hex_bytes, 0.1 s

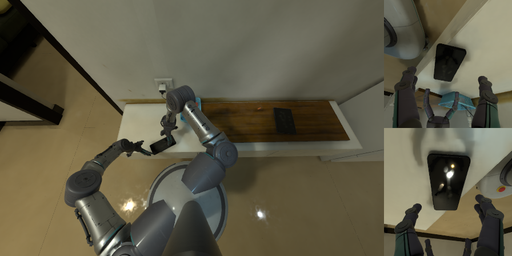R -164 754 271, -27 94 -21, 61 0 -80, 77, tips 0 -44 96, 8 44 97, -8 43 97. L -268 734 206, 36 91 22, -60 4 80, 83, tips 0 50 96, 8 -49 97, -8 -49 97. Camera 831, 0 91 41, 100 0 0

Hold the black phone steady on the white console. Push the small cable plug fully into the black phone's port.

89D7D372E80781983329D8008008008007F57F38007FE7F480680483580D80081A000800800800800800800800800800
